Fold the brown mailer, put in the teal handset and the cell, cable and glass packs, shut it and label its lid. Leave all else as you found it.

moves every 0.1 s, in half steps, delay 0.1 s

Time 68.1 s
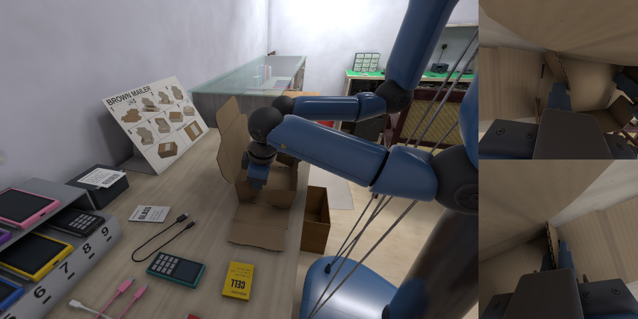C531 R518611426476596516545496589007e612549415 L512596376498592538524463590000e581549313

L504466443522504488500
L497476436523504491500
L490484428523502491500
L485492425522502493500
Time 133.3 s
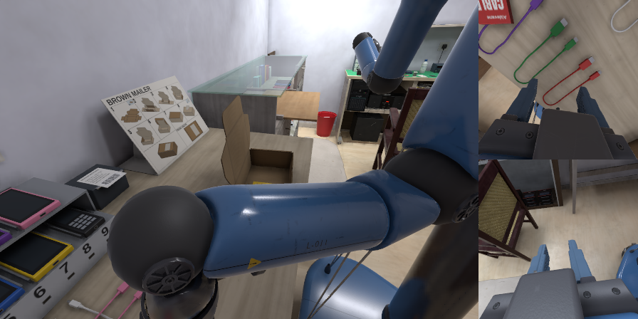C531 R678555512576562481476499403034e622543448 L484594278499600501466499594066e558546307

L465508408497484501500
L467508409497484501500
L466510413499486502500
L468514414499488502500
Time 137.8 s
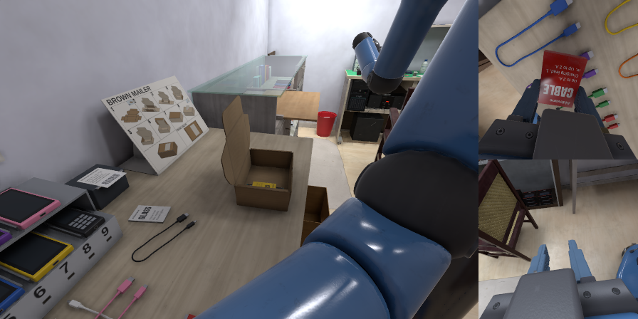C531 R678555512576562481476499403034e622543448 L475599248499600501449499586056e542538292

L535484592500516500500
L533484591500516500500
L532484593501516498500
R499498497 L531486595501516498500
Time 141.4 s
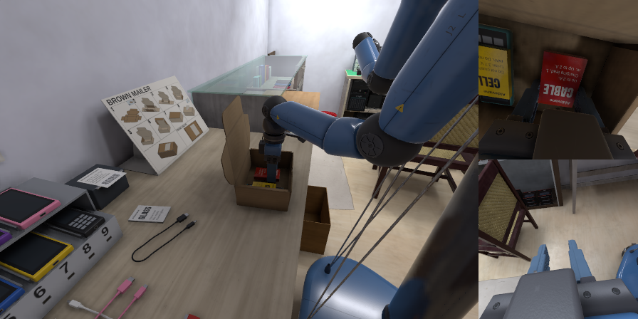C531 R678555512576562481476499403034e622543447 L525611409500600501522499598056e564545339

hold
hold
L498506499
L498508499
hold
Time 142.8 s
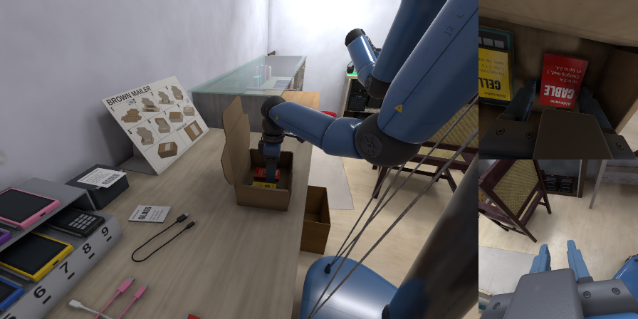C531 R664554518575566504509496401030e618545441 L525609409500600501522499598070e564545339

R446496517497464508500 L490438479499498502500
R444496516497466508500 L489444469
R443496517498466506500 L489450462
R440496518498464506500 L488466453499498502500
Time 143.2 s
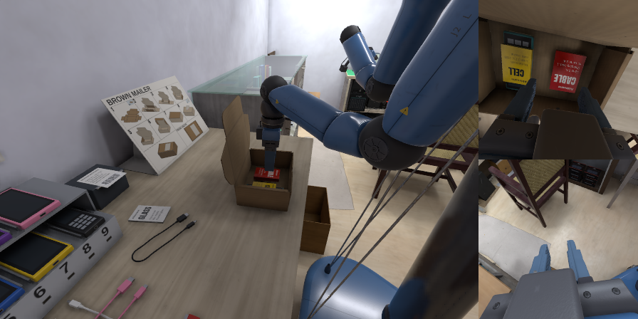C531 R650553522566571524539495408030e615546435 L522594403499600501521499598070e565546335

R440496515497464508500 L486482445499496502500
R441496514497464508500 L483490439
R441496514497464508500 L483494436501498503500
R439496512497464508500 L482498433
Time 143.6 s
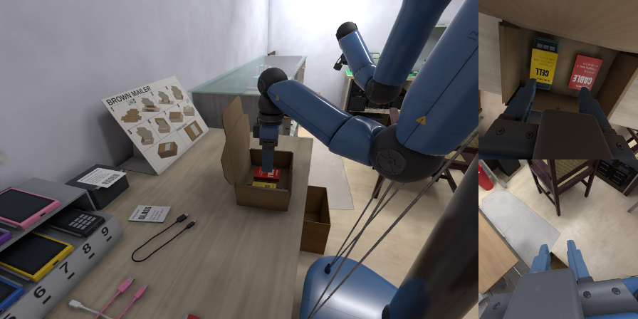C531 R636552526553575540563496423030e614547433 L519590391498600501519499598070e568547327

R439496512497464508500 L482498433499496502500
R442498507496464507500 L482498433
R446498502497464505500 L482500433499498502500
R449500493497464501500 L483500431499498502500
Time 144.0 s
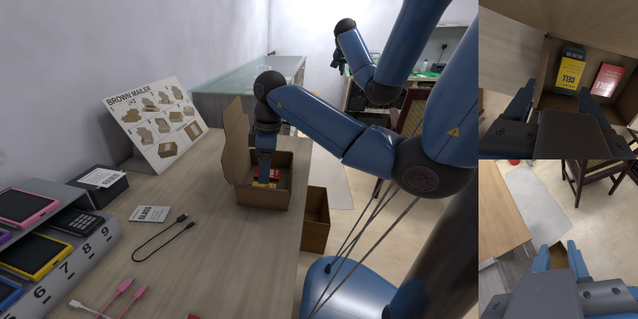C531 R624552528539578549580498440030e614547432 L515589378497600501517499599070e571548321

R454504482497464498500 L483500431499496502500
R458506477497464498500 L478500435501496503500
R459506475497464498500 L473500439
R458506472497464498500 L470498440499498502500
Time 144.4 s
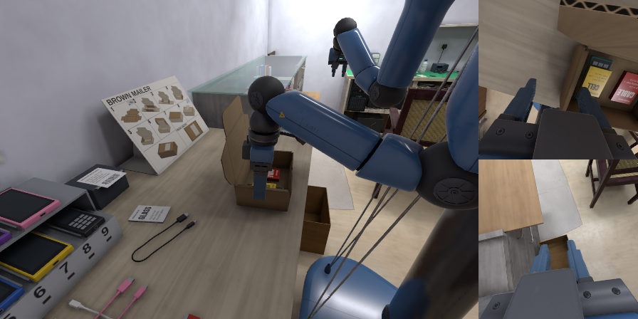C531 R612553524523579557595495469030e615548424 L510589361495600502515499599070e576549316

R455504473497464498500 L469498439499496502500
R457504474497464498500 L470496440499496502500
R460506474498464496500 L470496444498496503500
R460506474498464496500 L463496454
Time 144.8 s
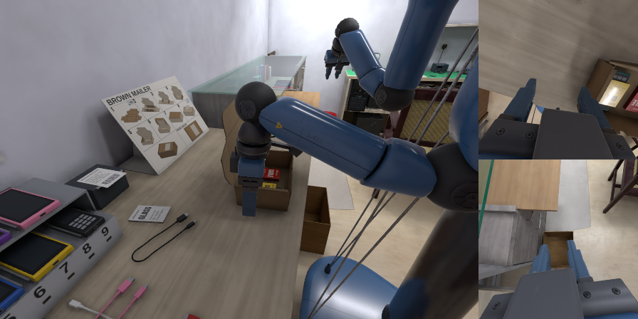C531 R603553519510580559599493493030e616549419 L504589349495600502513499599070e577549315

R458506472497464498500 L453496466499496502500
R458506472497464498500 L443498484
R459508471497462498500 L437498501501498503500
R458506472497462498500 L433498506501496503500
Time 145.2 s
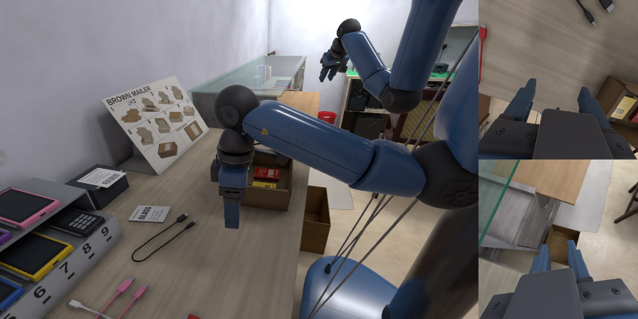C531 R593555512494582558597490524030e618549413 L492588342493600502510499599070e568548318

R458506472496464495500 L433496506
R459506471496464495500 L433492506499498502500
R459506471497464498500 L432492508499496504500
R460504469497464498500 L435494515
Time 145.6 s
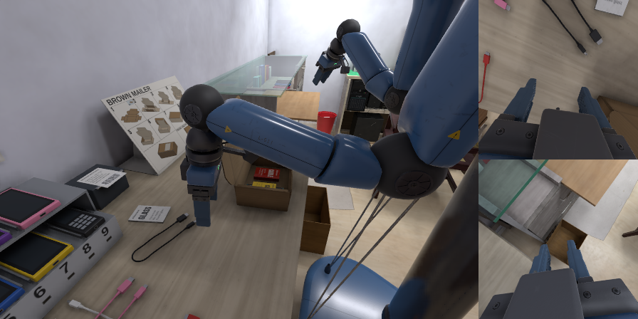C531 R585556506483583553587488548030e618549411 L479588344492600501508499600070e558546321

R462504467497464498500 L438494521
R462506467497464498500 L439494527
R462506467495464497500 L440496532
R462506467495464497500 L445494536
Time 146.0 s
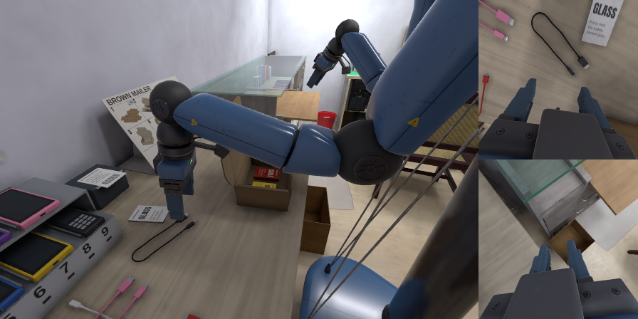C531 R575558498469585543568488573030e619549411 L463587349491600501507499600070e541541326

R461508472498464496500 L447492537
R461508472498464496500 L446492539
R460508469497464498500 L446492539
R462506467495464497500 L442494536
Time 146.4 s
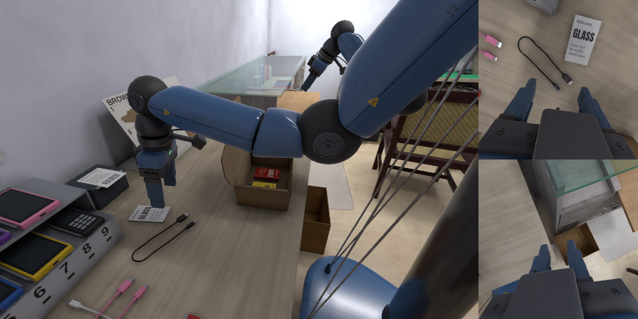C531 R567559493463587533548488587030e619549412 L452586356491600501507500600070e532536330

R463504466495462497500 L441496535
R463504466497462498500 L444494537
R463506466497464498500 L451494535
R464504467497464498500 L471494522
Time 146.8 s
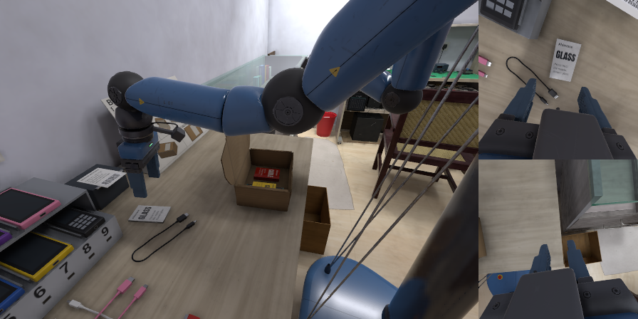C531 R558561485457589518521490597030e617549415 L439585365491600501507500600070e519525336

R467504471497466498500
R481502482498480499500 L500498500
R494500494498494499500
hold
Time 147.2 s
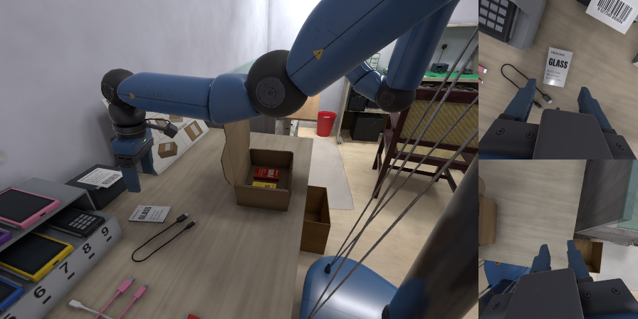C531 R551562479456590507498491600030e615549418 L435584368491600501507499600070e515520339

hold
L500502500500498500500
R502508501e501508498 L500510500e500508500
R502526501e501526498 L500524500e500526500
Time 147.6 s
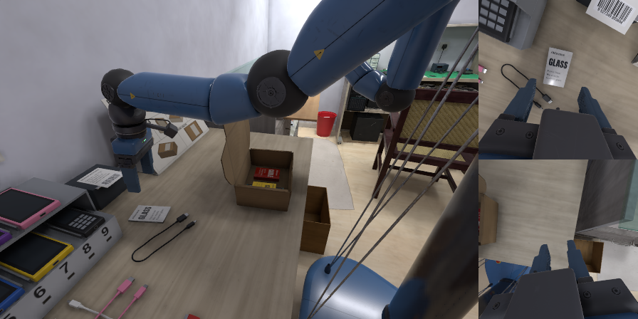C531 R551562479457590506498492600030e615549418 L435584368491600501506499600070e515520339

R500540500e501540498 L501540498e500540500
R500548500e503542495 L500550500e500542500
R500550500e504540493 L500550500e500540500
R500544500e502540497 L500542500e500540500
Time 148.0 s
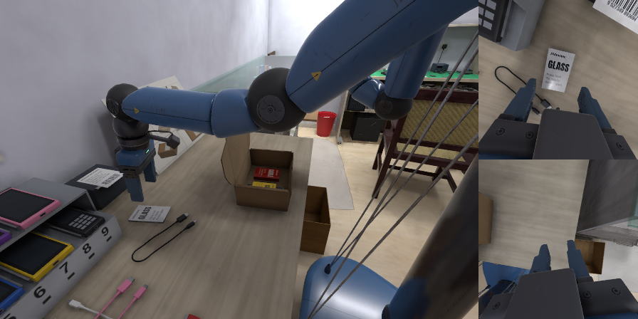C531 R552572479457590506498492600030e616558417 L435594368491600501506499600070e515530339

R500536500e500540500 L500536500e500540500
R500526500e498540503 L500528500e500540500
R500512500e497528505 Le501530498
hold
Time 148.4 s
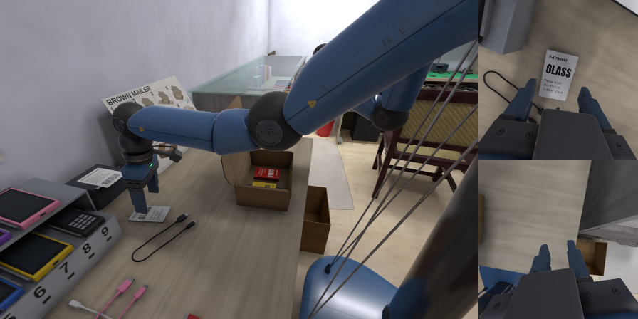C531 R552579479456590506498492600030e615565418 L435601368491600501506499600070e515536339

hold
hold
hold
L499518497501502498504
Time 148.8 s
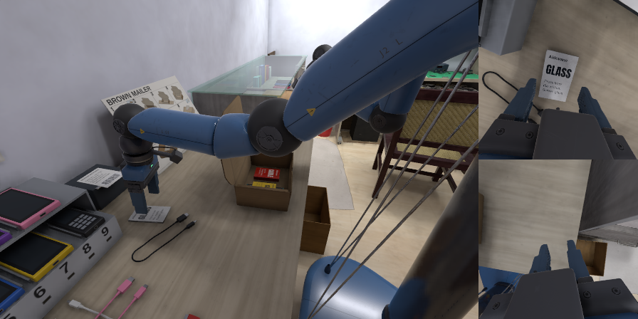C531 R552579479456590506498492600030e615566418 L435601367491600501506499600070e515538339

L499536497499504497500
L499542497498504496500
L498538499501504496500
L500526500
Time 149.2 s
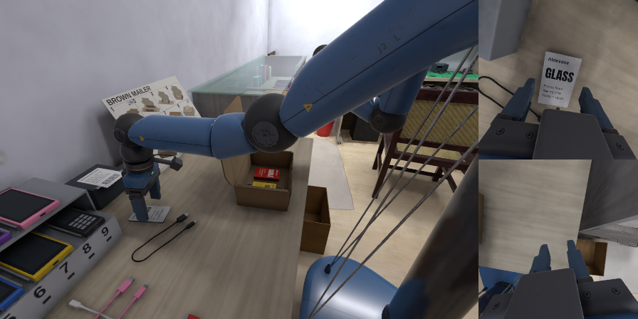C531 R551579479457590506498492600030e615566418 L435609367493600501508500600074e512534339

L501516498
hold
L500500500
hold
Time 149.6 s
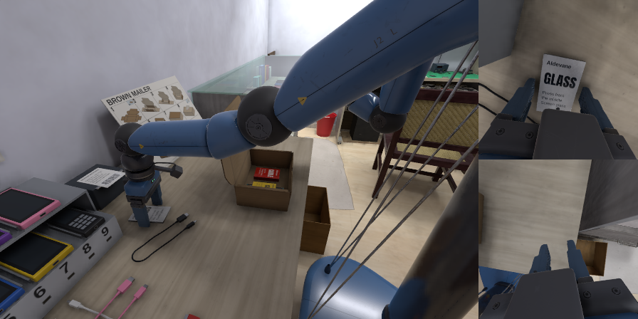C531 R551579479457590506498492600030e615566418 L435612367494600502509499600074e511533339

hold
L500500500498500499478
L498502499
hold
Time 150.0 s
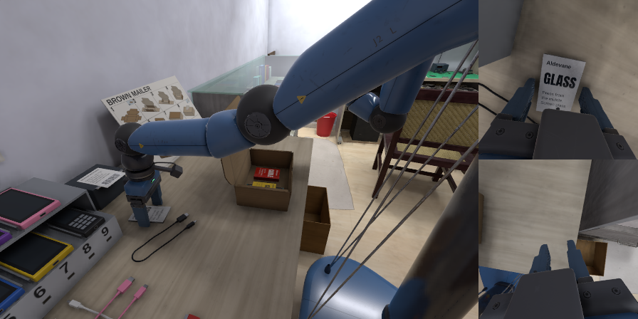C531 R551579479457590506498492600030e615566418 L435612367494600501509500600074e511533340

L501500498
hold
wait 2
L500500500500500500493
L500500500500502500504
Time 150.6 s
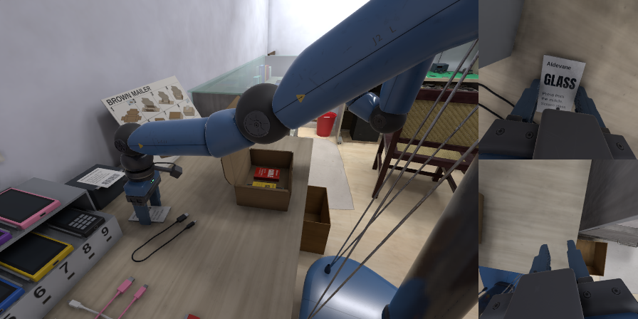C531 R552579479457590506498492600030e615566418 L435612367494600501509500600058e510532340

hold
hold
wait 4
R501496498 L500496500
R501486498e501486498 L500486500e503490499
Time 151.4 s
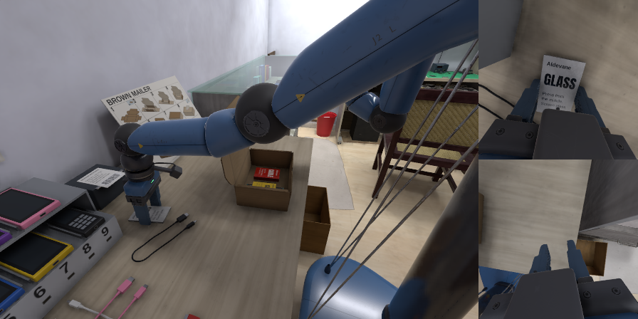C531 R552579479457590506498492600030e615566418 L435612367494600501510500600058e510532340

R500472500e501470498 L501472498e501472498
R502460501e500460500 L501458498e501462498
R502450501e498458503 L503448499e504464498
R500450500e498458503 L502450501e504464498
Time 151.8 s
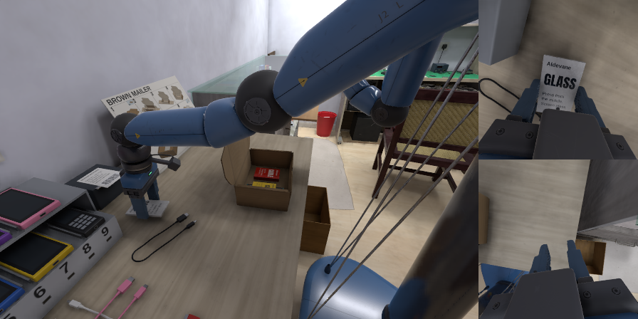C531 R552572479457590506498492600030e615561418 L435605367494600501510500600058e511527339

R500454500e499460502 L500454500e501462498
R500460500e500460500 L500458500e500460500
R500462500e502460497 L500462500e500458500
R500460500e501460498 L500460500e500458500
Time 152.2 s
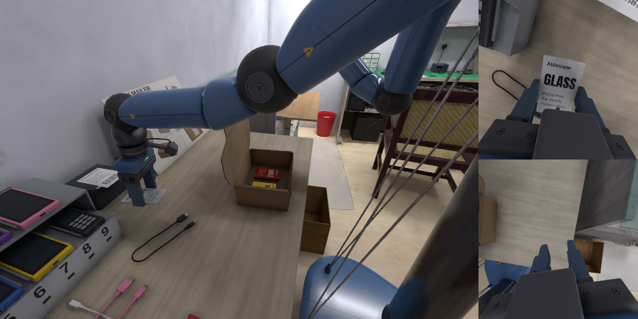C531 R552561479456590506498492600030e615549419 L435594367494600501510500600058e511516339

R501460498e501460498 L500458500e500460500
R501460498e501460498 L500460500e500460500
R500460500e501460498 L500462500e500460500
R500466500e502460497 L500466500e497458501
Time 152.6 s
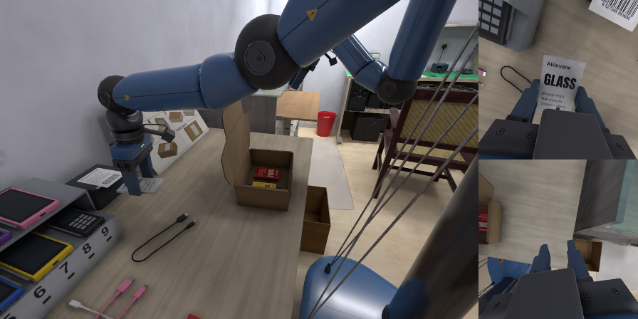C531 R552553479457590506498492600030e615542419 L435586367494600501510500600058e511510339

R500480500e506466492 L500478500e494462501
hold
hold
hold
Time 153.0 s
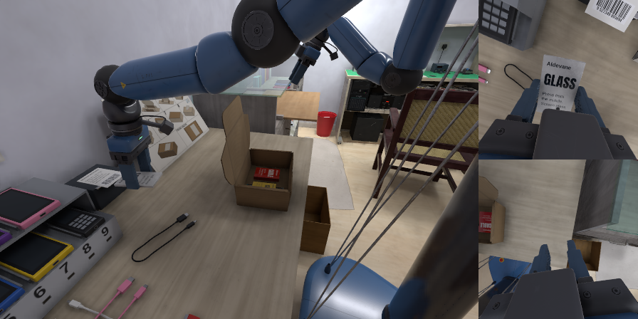C531 R552549479457590506498492600030e615536418 L435582367494600501510500600058e510502340

hold
hold
R493500496500494500500 L525502483
R485504490499490502500 L550506468
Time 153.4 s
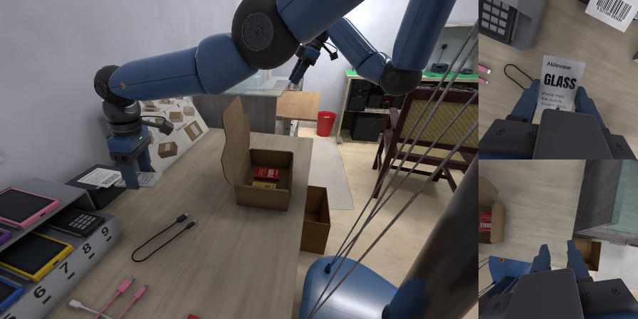C531 R551549479456590506496492600030e615536418 L437582366494600501510500600058e514506338

R482506488497488501500 L564508461500502500500
R478506486497486501500 L569502457500504500500
R477508485496484502500 L571504454
R477508485494484501500 L574508453500502500500
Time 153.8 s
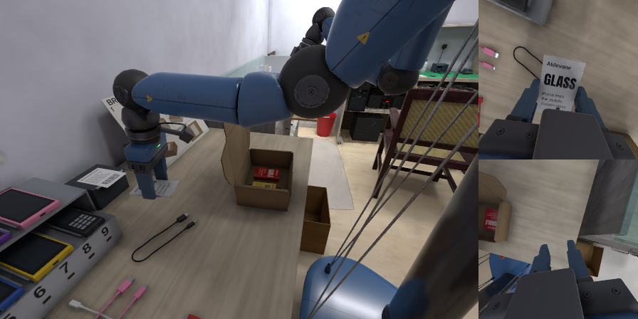C531 R547551476456590500487494599030e614536420 L450584357494600501512499599058e527519332

R477510485496484499500 L576510454500504500500
R477510485497484501500 L575510456
R478508483496484502500 L575508459499504497500
R481508482496484502500 L579506468
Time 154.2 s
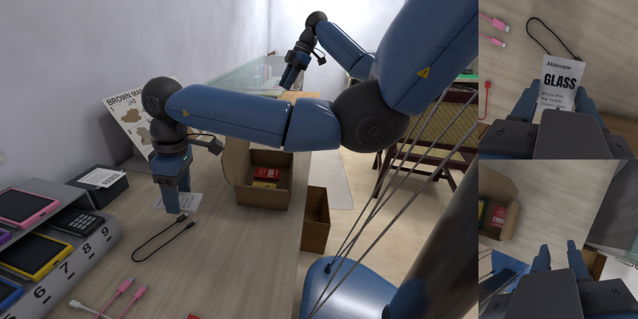C531 R541553473456589491475497597030e612536422 L466586347494600502514499599058e544529325

R479510484496484502500 L583506480500504500500
R478510483494486501500 L584506489500504500500
R478510483496486499500 L586506492500504500500
R478510486497484501500 L587508495500504500500
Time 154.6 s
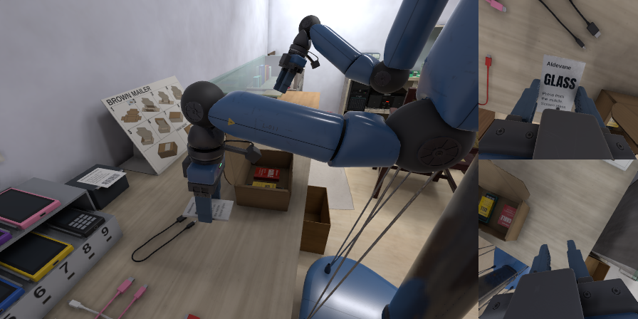C531 R536556469457588483464500593030e610535424 L484587343494600502517499599058e562535320

R478508486496484502500 L581510501
R478506486496484502500 L571508513499504497500
R478508486497484501500 L557506530
R478510486496484499500 L545502556500502500500
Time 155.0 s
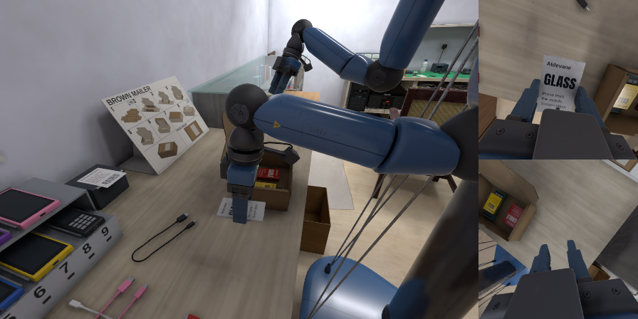C531 R532558466458587476452502588030e607535426 L502589345494600502520500598058e578536315

R478510486494484501500 L538502573500502500500
R478510486496484502500 L531504580
R478512486497486501500 L528506581503502499500
R478510486497486501500 L527504583
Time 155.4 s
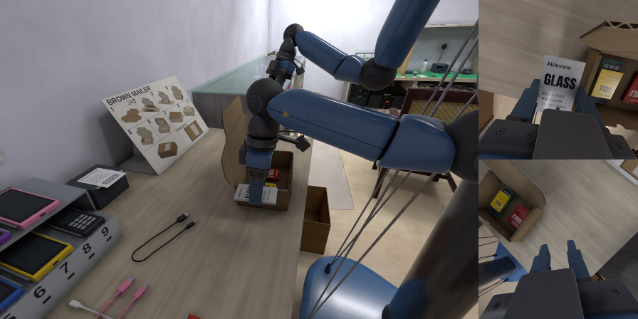C531 R527560462461586468442504581030e604534428 L510589360494600501521500598058e579536314

R477508485496484502500 L526502584501502498500
R475508483494484501500 L522502586
R477508485496484499500 L519504587
R478508483497484501500 L515504589
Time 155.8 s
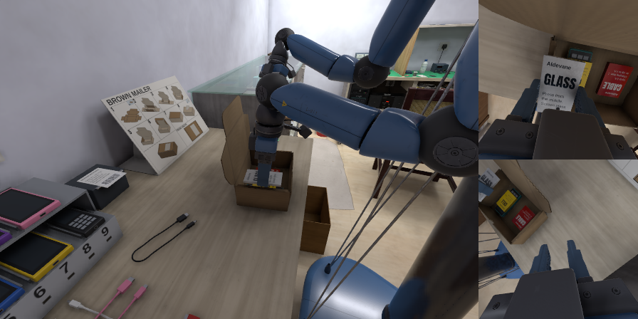C531 R521563458466585460431507572030e598533432 L516591381494600501522500598058e572536321

R476506482496484502500 L513504590
R477502480494484501500 L512506587
R478500478496484502500 L512512580
R479502477497486501500 L511528570
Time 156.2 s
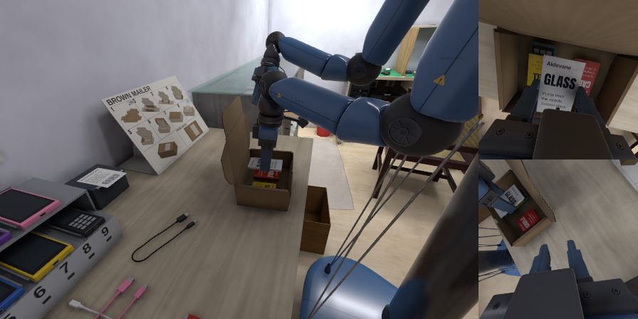C531 R515564454471583453422508563030e594531434 L519593400494600501522500598058e566534333

R479502477497486501500 L512546554
R481498478496484502500 L507560536
R481496478494484501500 L503560521
R478496478496484499500 L502546508
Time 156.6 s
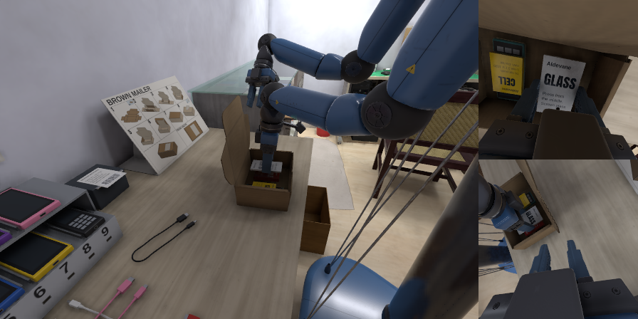C531 R511564449476582447415509553030e589529435 L521605409495600501522500598058e563531340

R475496479497484501500 L502528501
R477496477496484502500 L500516500
R482496481496488502500 L500510500
hold
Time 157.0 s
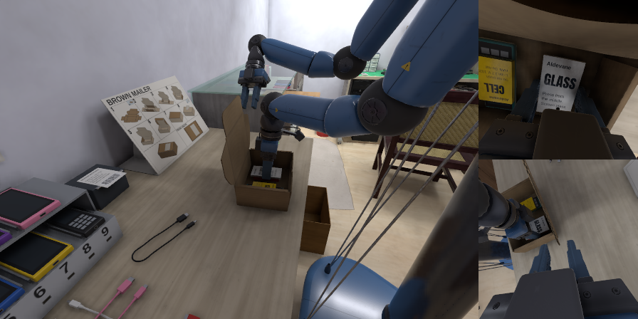C531 R506563445481580443410510543030e584527436 L521608410494600502522500598058e562531341

R497500501500498500500
hold
hold
hold
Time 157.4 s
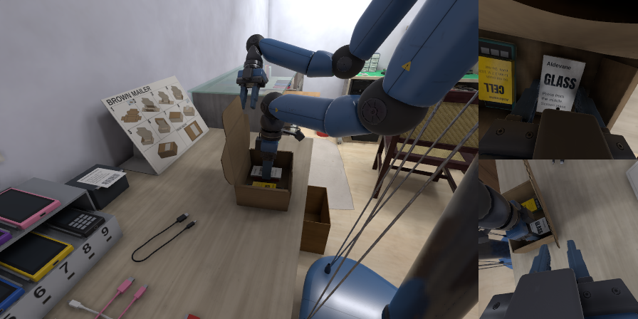C531 R506563444482580443410510541030e583527437 L521608410494600502522500598058e562531341

hold
hold
R496500502
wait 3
L500510500500500500515
L500510500500500500510
hold
hold
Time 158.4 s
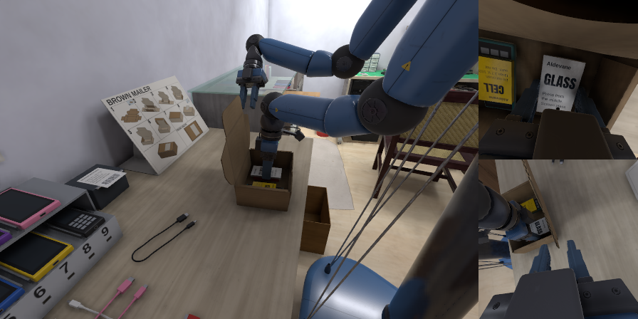C531 R506563444482580443410510541030e582526437 L521608410494600502522500598058e562531341

hold
hold
hold
hold
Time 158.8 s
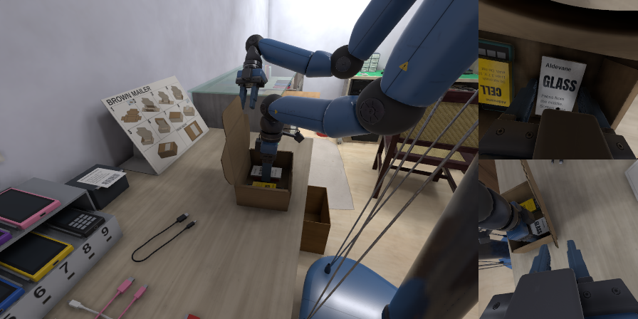C531 R505563445482580442410510542030e582527437 L521610410495600502522500598068e562531342

L501498498
hold
L499486497
L500452493501498498500
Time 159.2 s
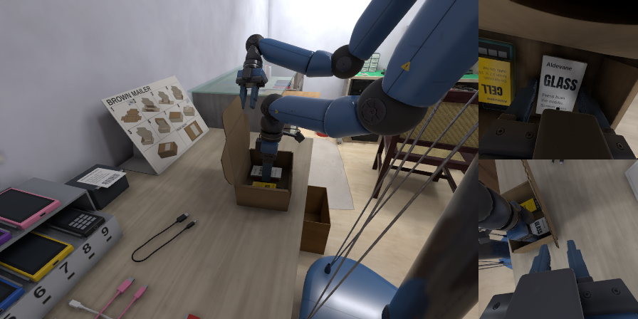C531 R505563444482580443410510541030e582526437 L521610410494600502522500598068e562531341

L503428485503496495500
L509424472506492492500
L510432463507486490500
L505448463507482486500
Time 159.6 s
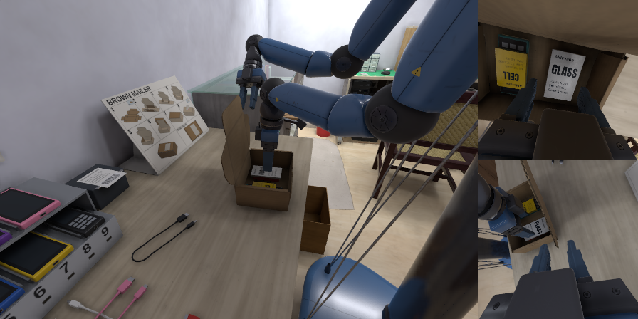C531 R505563444482580442410510541030e582526437 L522594405498600505517495598068e565534333

L501462465510478481500
L497472469512474479500
L495476471512472479500
L495478471512472479500
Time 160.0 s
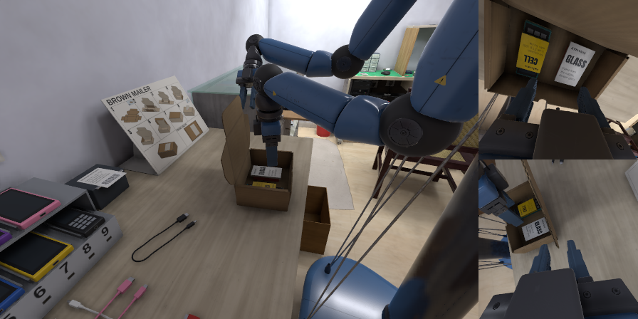C531 R505563444482580442410510541030e582526437 L522586398511598514498486599068e566535327

L494476470513472480500
L493476471513472480500
L494476472513472480500
L494478472512472479500
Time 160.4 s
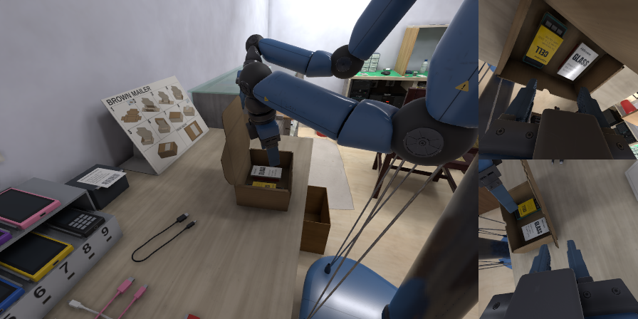C531 R505563444482580442410510541030e582526437 L520581392521594526477479595068e567535324

L494478472512474479500
L492478473513474480500
L490478475513472480500
L489476473513474480500
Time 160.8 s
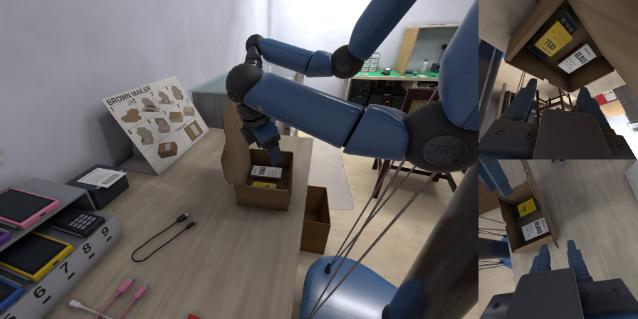C531 R505563444482580442410510541030e582526437 L518576385529586542451476584068e570536319

L484474473516476479500
L482474473516474479500
R500502500 L480476472516474479500
R502506497501494498500 L478476471516476479500
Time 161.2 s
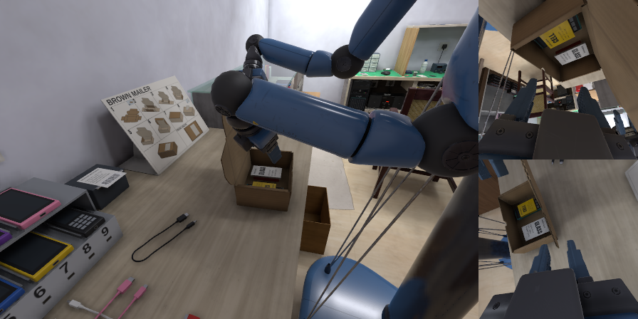C531 R505563444482580442410510541030e583526437 L515571380532577556434476571068e570536318

R503510495501490498500 L479476474516476479500
R500510493503490499500 L477474473514476478500
R500510493503490499500 L477474473515476477500
R502508494501488498500 L478474476517474478500
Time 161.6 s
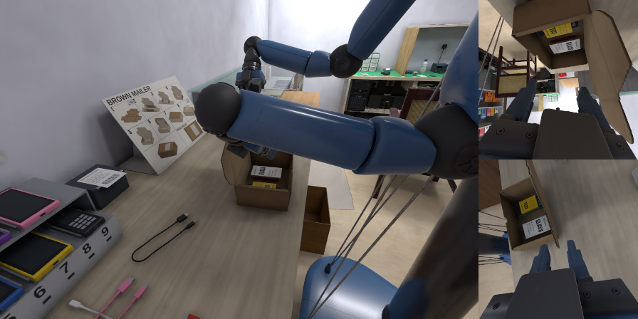C531 R506565443486581442407510536030e581526437 L510565373531564570418481554068e570536317

R502508494501490498500 L474472481516476479500
R502510494503490499500 L468472486517478478500
R500512493503490499500 L461468498517480475500
R498514489500492500500 L453464512518482473500
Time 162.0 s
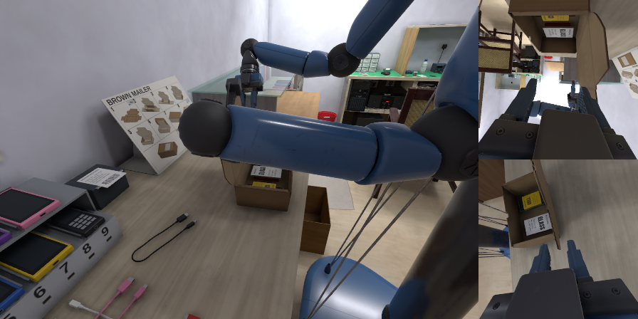C531 R506567442492581443405510529030e579525437 L504559369527548583407490536068e568536316

R499518487500492500500 L446462524518484473500
R500522488500494500500 L442462529518486473500
R499518490500496500500 L450466525515488477500
R502508494 L475482512509494487500
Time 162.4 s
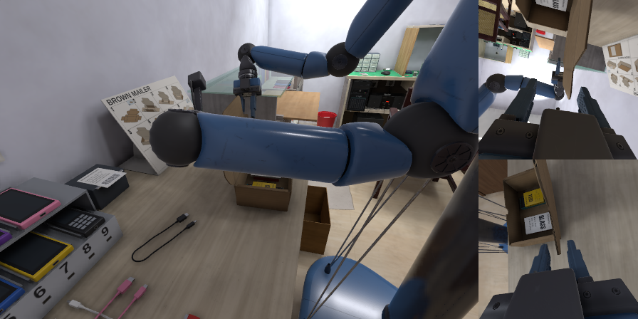C531 R506572439495582442403511523030e578525436 L491550374524529592403509522068e556534316

hold
L503498499
hold
R500500500
